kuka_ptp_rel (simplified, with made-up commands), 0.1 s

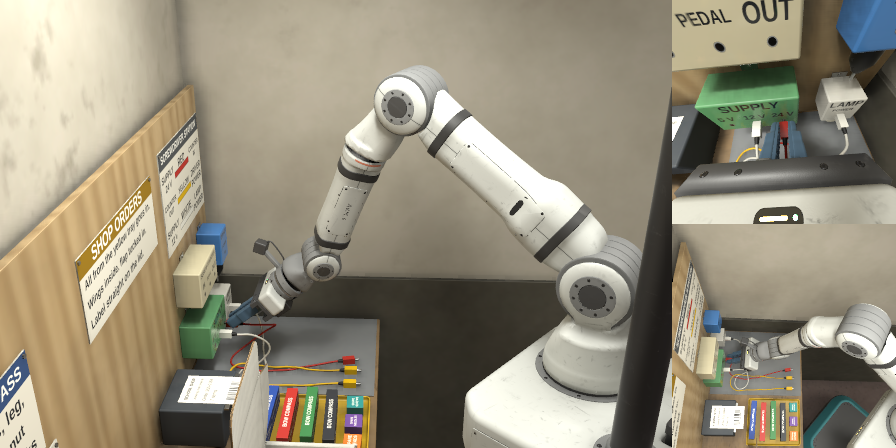R joints -13 49 108 138 32 19, 685 229 89, 60 51 -62, 65 -76 0, 11. Torso joints 552. Camera -363 964 856, 65 -64 -41, -70 -71 -1

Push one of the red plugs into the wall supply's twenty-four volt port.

PTP_REL {A1 -0.19, A2 0.20, A3 -0.43, A4 0.02, A5 -0.23, A6 0.17}
GRIP(0.0)
